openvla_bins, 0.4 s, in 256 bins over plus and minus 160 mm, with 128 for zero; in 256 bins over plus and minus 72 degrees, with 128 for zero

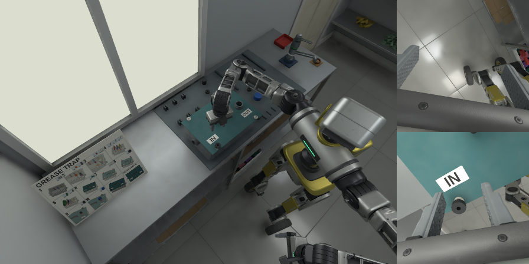R 92 -27 1135, -1 51 86, 91 -35 22, 49. L 294 440 855, -31 41 86, 7 -89 45, 110. Base. Camera 1219, 1 -51 -86

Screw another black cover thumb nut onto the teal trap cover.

122 56 186 129 98 77 113 128 128 128 128 128 128 255 128 128 128
